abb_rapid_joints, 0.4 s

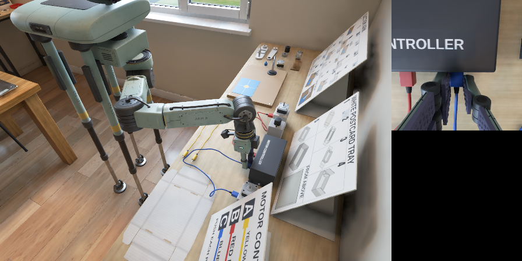R joints 61 101 -87 89 97 -86 28, 794 -155 49, 14 0 -99, 0 -100 0, 15. Torso joints 580. Base. Camera 907 -707 750, -36 62 -69, 89 46 -5
MoveAbsJ [61.2,101.0,-87.4,88.6,97.2,-86.0,28.3], vmax, fine, tool0;
g_MoveTo 14.8;
Set_torso [579.7];
Set_base [0.0,0.0,0.0];

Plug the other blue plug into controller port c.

MoveAbsJ [61.4,100.8,-87.2,88.9,97.3,-86.0,28.4], vmax, fine, tool0;
g_MoveTo 26.0;
Set_base [0.2,0.0,0.0];
